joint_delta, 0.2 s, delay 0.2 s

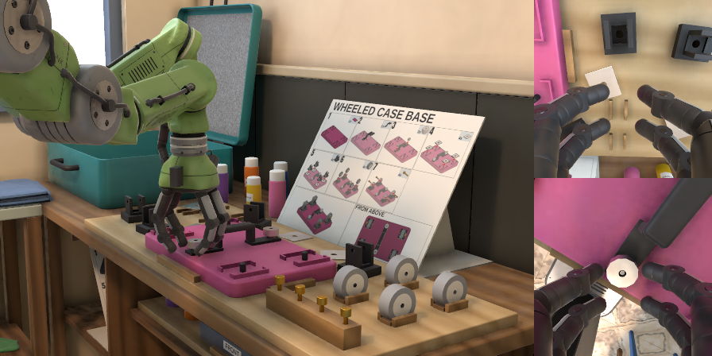R joints -37 -32 77 52 140 119 -129, 373 18 66, 0 0 -100, 58 -81 0, 33, tips 18 -24 147, 18 25 146, -18 25 147, -18 -25 146. L joints 13 2 34 82 105 165 3, 491 290 135, 0 0 -100, -1 100 0, 24, tips 19 20 146, 18 -20 147, -18 -20 147, -18 20 147. Torso joints 771. Base. Camera -167 -1060 404, 53 83 -19, 84 -54 0

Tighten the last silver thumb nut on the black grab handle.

R499499499502501498502490t500505500i500492500m500495500r500508500 L500500500500500500500501t500501500i500499500m500500500r500500500 B500500500
